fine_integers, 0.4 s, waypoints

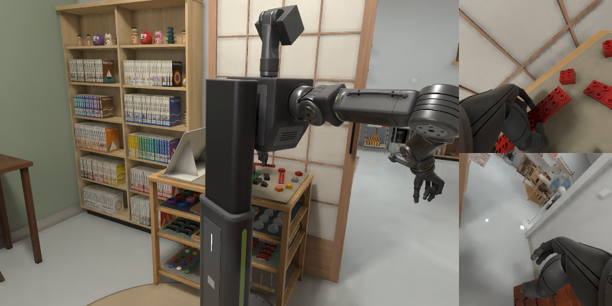R 404 -400 199, 0 0 -100, 99 -17 0, 41, tips 13 12 105, 20 66 106, 5 66 105, -8 33 55, -18 33 50. L 495 495 53, 0 0 -100, -79 -61 0, 16, tips 14 -19 90, 14 -59 91, 5 -37 55, -8 -34 50, -18 -33 45. Base. Camera -644 -793 578, 55 80 -25, 83 -56 3
40373,-39971,19883,-24048,-20203,56,4117,1263,1224,10466,2031,6572,10552,518,6629,10525,-842,3350,5529,-1817,3274,5005,49492,49454,5322,-28177,13791,4,1623,1365,-1902,9039,1446,-5870,9090,519,-3699,5487,-807,-3355,4968,-1766,-3297,4484,0,0,0

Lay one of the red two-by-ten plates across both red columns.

40361,-39943,19887,-24042,-20198,53,4155,1274,1178,10465,2029,6584,10552,515,6634,10522,-845,3358,5478,-1799,3275,5008,41945,51755,9904,-27520,15151,15,179,1432,-2944,8629,1646,-4671,8591,518,-3748,5333,-809,-3466,4781,-1744,-3338,4404,-7,-7,-1
